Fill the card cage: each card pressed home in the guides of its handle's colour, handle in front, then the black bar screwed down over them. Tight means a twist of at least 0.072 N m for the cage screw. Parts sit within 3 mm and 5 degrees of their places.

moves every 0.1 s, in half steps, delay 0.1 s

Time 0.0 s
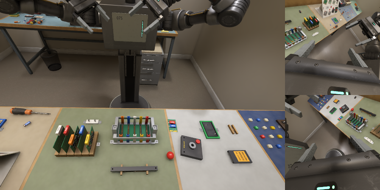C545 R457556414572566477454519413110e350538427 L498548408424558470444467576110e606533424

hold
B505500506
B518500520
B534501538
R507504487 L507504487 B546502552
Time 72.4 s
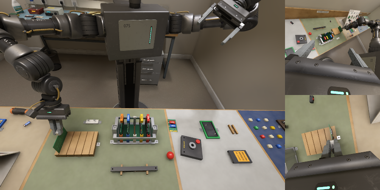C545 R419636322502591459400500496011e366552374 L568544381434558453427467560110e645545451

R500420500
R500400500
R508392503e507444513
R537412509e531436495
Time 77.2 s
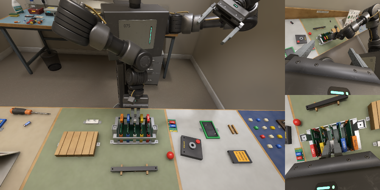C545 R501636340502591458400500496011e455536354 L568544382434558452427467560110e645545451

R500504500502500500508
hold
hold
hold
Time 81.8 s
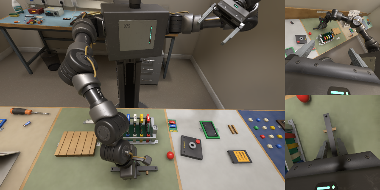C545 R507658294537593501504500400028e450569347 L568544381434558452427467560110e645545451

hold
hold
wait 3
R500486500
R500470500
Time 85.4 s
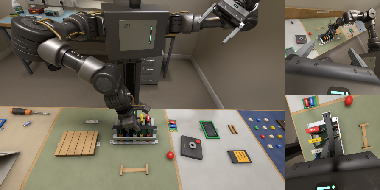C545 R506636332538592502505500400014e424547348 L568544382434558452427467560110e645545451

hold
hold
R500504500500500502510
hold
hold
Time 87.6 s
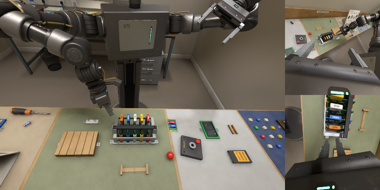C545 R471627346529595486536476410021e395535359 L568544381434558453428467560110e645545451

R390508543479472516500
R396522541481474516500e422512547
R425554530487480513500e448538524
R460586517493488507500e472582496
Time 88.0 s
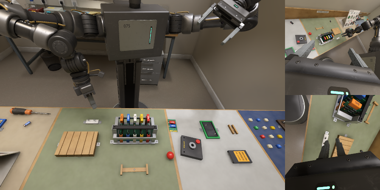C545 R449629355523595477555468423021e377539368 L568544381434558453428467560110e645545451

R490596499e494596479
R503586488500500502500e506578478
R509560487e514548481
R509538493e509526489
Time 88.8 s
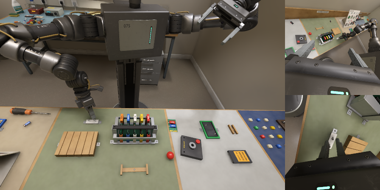C545 R445651354521595475560467427021e376558365 L568544382434558452427467560110e645545451

hold
hold
hold
R500504500498496498500
R502506498496492496500
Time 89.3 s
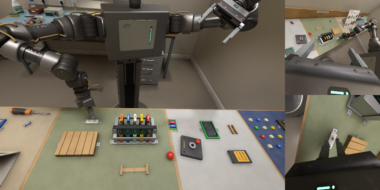C545 R445651354521595475560467427021e376558365 L568544381434558452427467560110e645545451

R502510496493488493500
R504514496493486493500
R504520496494488495500
R506522495496494498500
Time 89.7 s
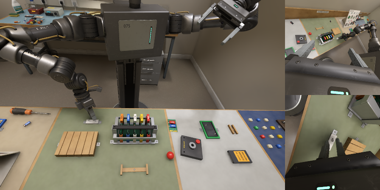C545 R446654354527592473565462434021e371562368 L568544381434558452427467560110e645545451

R505514494
hold
hold
R500502500500500498478
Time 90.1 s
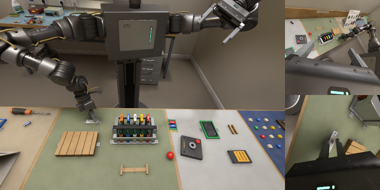C545 R447656353528592472566461435021e371565368 L568544381434558452427467560110e645545451

hold
hold
R500500500
hold
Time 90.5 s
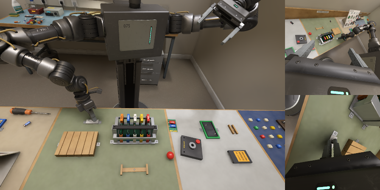C545 R447656353528592472565460435007e370565368 L568544381434558452427467560110e645545451

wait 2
R496486504
R493472507
R493456509506500505500
R493444509511500511500
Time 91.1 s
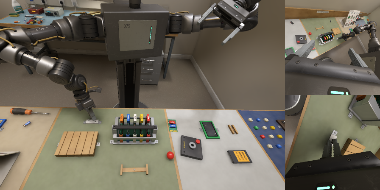C545 R446654354528592472565460435007e369564369 L568544381434558453427467560110e645545451

R497428506518500520500e545418472
R500418500524500526500e563404467
R504410498528500528500e573398472
R512412497526498528500e576406477
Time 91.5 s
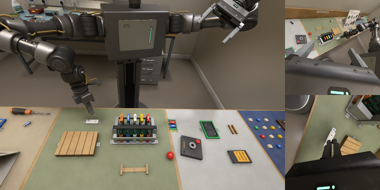C545 R445640355518597483569475432007e376550366 L568544381434558452427467560110e645545451

R539424489522494524500e597420470
R570442482516492519500e614438462
R595468474511488511500e620462460
R607490469504486504500e614484464
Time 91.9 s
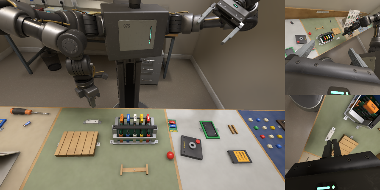C545 R452625353501600498573498432007e395533360 L568544382434558452427467560110e645545451

R609500469500486500500e609492471
R607500471500488498500
R607500469500486498500
R607500469498486498500
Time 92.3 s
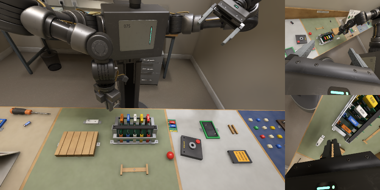C545 R474623347499600500579501439007e418531354 L568544381434558452427467560110e645545451

R609500469498486498500
R607500469498486500500
R607500469498486500500
R607500469500486500500
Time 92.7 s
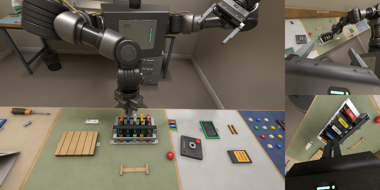C545 R496624340500600500585501448007e440532352 L568544381434558452427467560110e645545451

R603500471500488498500
R597502472498488498500
R574512478498490500500
R550522484
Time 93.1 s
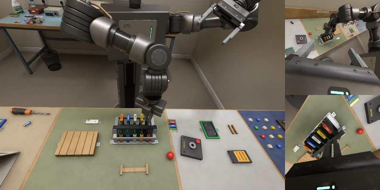C545 R518624335500600501590500456007e462535356 L568544381434558452427467560110e645545451

R525526492
R508524497
R498516500500498498500
hold
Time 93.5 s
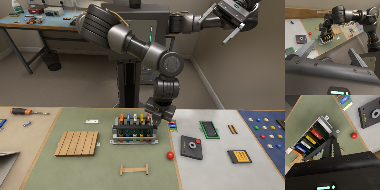C545 R525628333499600500591501458007e471539358 L568544381434558452427467560110e645545451

hold
R500498500
hold
hold
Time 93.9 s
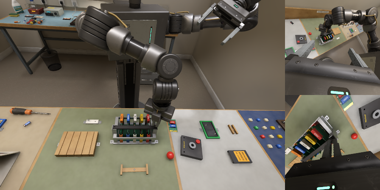C545 R524629333500600500591500459007e470540358 L568544381434558452428467560110e645545451

hold
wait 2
R500502500
R500506500
R500512500
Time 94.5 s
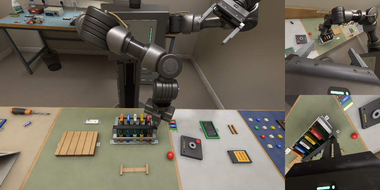C545 R525629332500600500591500459007e470540358 L568544381434558452427467560110e645545451

R500512500
R500512502
R500512502
R500512500
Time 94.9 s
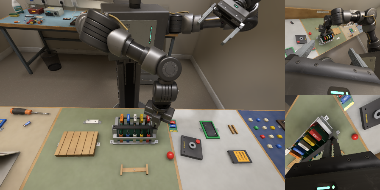C545 R525632333500600500591500459007e471541357 L568544381434558452427467560110e645545451

R500512500
R500510500
hold
R500500500
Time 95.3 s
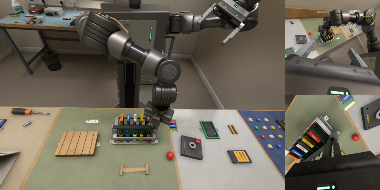C545 R525634333500600500591500459007e471543357 L568544381434558452427467560110e645545451

hold
hold
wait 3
R500500500500522500500
R500500500500548500500
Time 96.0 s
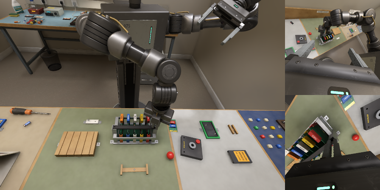C545 R525634333500600500591500458007e471543357 L568544381434558452427467560110e645545451

R500500500500582500500
R500500500500608500500e497518494
R500500500500624500500e498512496
R500500500500626500500e500506498
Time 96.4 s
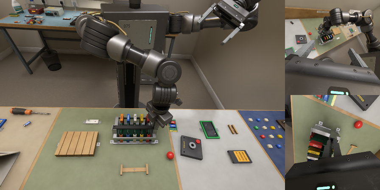C545 R525634333500600500549500413007e470546356 L568544381434558452427467560110e645545451

R500500500500626500500e500500500
R500500500500626500500e502494502
R500500500500628500500e500500500
R500500500500626500500e500500500
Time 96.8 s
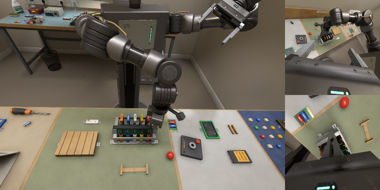C545 R525634333500600500462500407007e470546356 L568544381434558452427467560110e645545451

R500500500500626500500e500500500
R500500500500626500500e502500500
R500500500500628500500e500500500
R500500500500628500500e500500500
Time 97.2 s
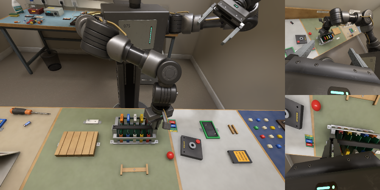C545 R525634333500600500404500471007e470546356 L568544381434558452427467560110e645545451

R500498500500628500500e502500500
R500498500500626500500e500502500
R500498500500626500500e500502500
R500498500500628500500e500500500
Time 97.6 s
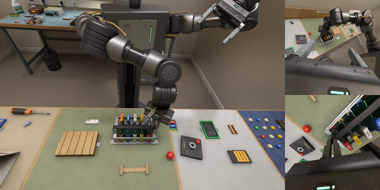C545 R525634333500600500418500557007e470546356 L568544381434558452427467560110e645545451

R500498500500628500500e502494502
R500498500500628500500e502494502
R500498500500628500500e502500500
R500498500500626500500e500500500
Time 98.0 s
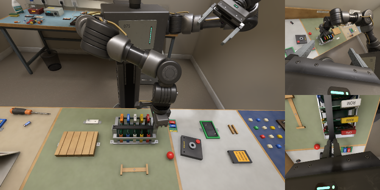C545 R525634333500600500493500600007e470546356 L568544381434558452428467560110e645545451

R500498500500628500500e500500500
R500498500500628500500e500502500
R500498500500628500500
R500498500500618500500e498508498
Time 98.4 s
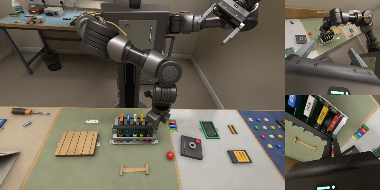C545 R525634333500600500574500567007e470546356 L568544381434558452427467560110e645545451

R500498500500578500500
hold
hold
hold
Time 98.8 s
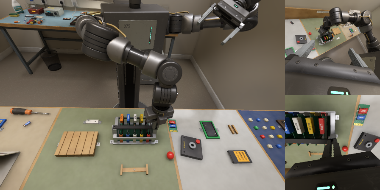C545 R525634333500600500596500528007e470548355 L568544381434558452427467560110e645545451

R500498500500464500510
R500498500500426500506
R500498500500396500500e503474508
R500498500500382500500
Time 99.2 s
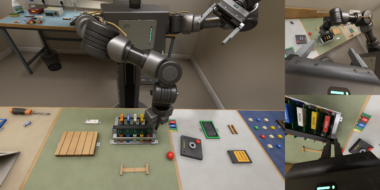C545 R525634332500600500581500558017e470547356 L568544381434558452427467560110e645545451

R498500500500374500500e507466513
R498500500500372500500
R498500500500374500500
R500500500500374500500e503488506
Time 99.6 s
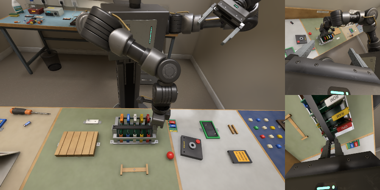C545 R525634332500600500507500600013e472540358 L568544381434558452427467560110e645545451

R500500500500372500500e500496502
R500500500500372500500e500500500
R498500500500374500500e500498500
R498500500500372500500e500500500
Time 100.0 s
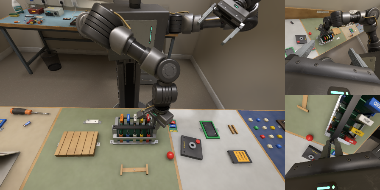C545 R525634332500600500427500568013e472539359 L568544381434558452427467560110e645545451

R500500502500372500500e500500500
R500498500500374500500e500500500
R500498500500374500500e500500500
R500500500500372500500e500500500
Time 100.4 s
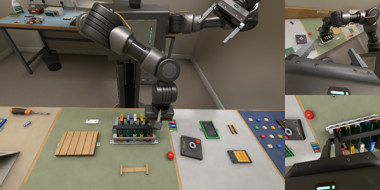C545 R525634332500600500401500485013e472538359 L568544381434558452427467560110e645545451

R500500500500374500500e498500500
R500500500500374500500e500496502
R500500500500372500500e500500500
R500500500500372500500e500500500
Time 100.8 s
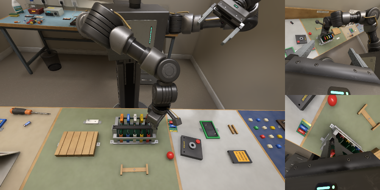C545 R525634332500600500450500413013e473538359 L568544381434558452427467560110e645545451

R500500500500374500500e498500500
R498500500500374500500e500500500
R500498500500372500500e500500500
R500498500500372500500e500500500
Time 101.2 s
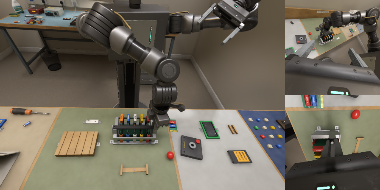C545 R525634332500600500536500407013e473538359 L568544381434558452427467560110e645545451

R500500500500372500500
R500500500500380500500e507484509
R500498502500424500500
R500500502500468500500
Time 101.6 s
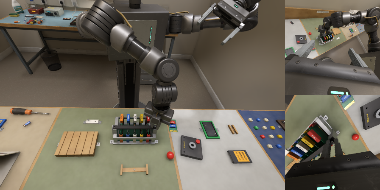C545 R525634332500600499594500466013e473536360 L568544381434558453428467560110e645545451

R498500500
hold
hold
R500500500500520500486
R500500500500544500500
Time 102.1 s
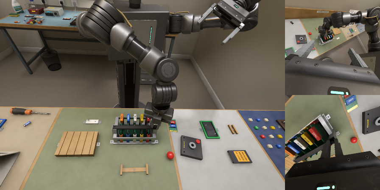C545 R525634332500600499596500471013e473536360 L568544381434558452427467560110e645545451

R500500500500580500500
R500500500500608500500
R500500500500624500500
R500500500500626498500
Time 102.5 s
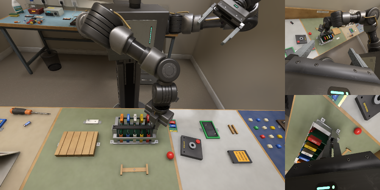C545 R524634332500600499570500428008e472539359 L568544381434558452427467560110e645545451

R500500500500628498500
R500500500500626500500
R500500500500628500500e499520494
R500500498498626500500e498506498
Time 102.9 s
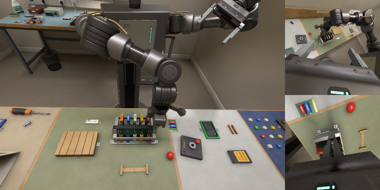C545 R524634333500600500488500401008e471545356 L568544381434558452427467560110e645545451

R500500498498626500500e498500500
R500500498498628500500e500500500
R500500498500628500500e500494502
R500500498500628500500e500494502
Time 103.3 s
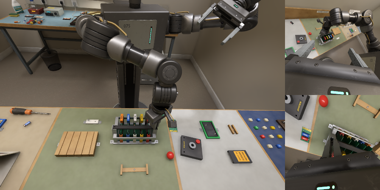C545 R525634333500600500415500448008e470546356 L568544382434558452427467560110e645545451

R500500498498626500500e498500500
R500500498498626500500e498506498
R498500498498628500500e500500500
R498500498500628500500e500494502
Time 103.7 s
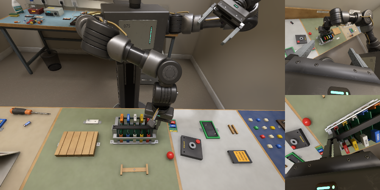C545 R525634333500600500406500534008e470547356 L568544381434558452427467560110e645545451

R498500498500626500500e500498500
R498500498500626500500e500500500
R498500498500628500500e500498500
R498500498498626500500e500500500
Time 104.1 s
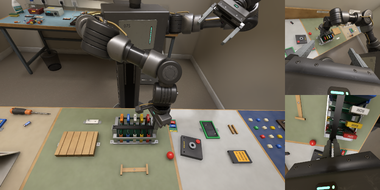C545 R525634333500600500468500595008e470546356 L568544381434558452427467560110e645545451

R498500500498628500500e500504498
R498500500500628500500e500500500
R498500500500626500500
R498500500500618500500e500502500
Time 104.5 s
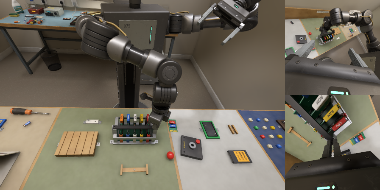C545 R525634333500600500554500584008e470546356 L568544381434558452427467560110e645545451

R498498500500578500500
R498498500500532500500
hold
hold
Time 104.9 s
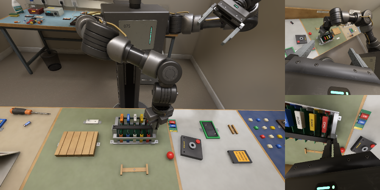C545 R525634332500600500591500542008e470547355 L568544381434558452428467560110e645545451

R498498500500476500510
R498498500500450500506
R498498500500416500500e505474508
R500500500500390500500
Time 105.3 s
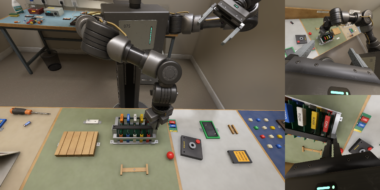C545 R525634332500600500583500555010e470546356 L568544381434558452428467560110e645545451

R500500502500376500500
R500500502500372500500
R500498500500372500500
R500500500500372500500e507484509
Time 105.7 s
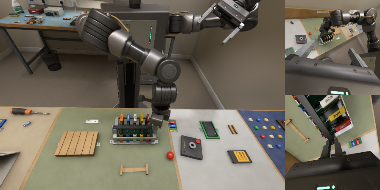C545 R524634332500600500517500599014e471541358 L568544381434558452428467560110e645545451

R500500500500374500500e506492505
R500500500500374500500e502496502
R500498500500374500500e500500500
R500500500500372500500e500502500
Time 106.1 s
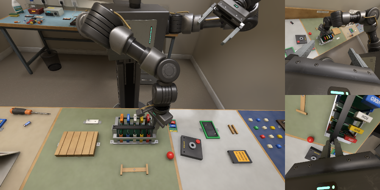C545 R525634332500600500433500574014e472538359 L568544381434558452427467560110e645545451

R500500500500372500500e500502500
R498500500500374500500e500500500
R500498500500374500500e500498500
R500500500500372500500e500500500
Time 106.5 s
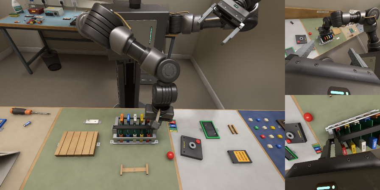C545 R525634332500600500400500495014e473539359 L568544381434558452428467560110e645545451

R500500500500372500500e500500500
R500500500500374500500e498500500
R500500500500372500500e498500500
R498500502500372500500e500498500
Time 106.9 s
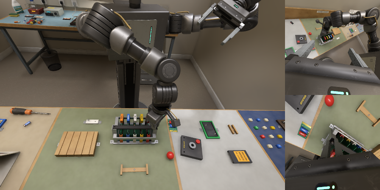C545 R525634332500600500451500413014e473538359 L568544381434558452427467560110e645545451

R498500502500372500500e500494502
R500498500500374500500e500500500
R502500500500374500500e498506498
R500500500500372500500e498502498
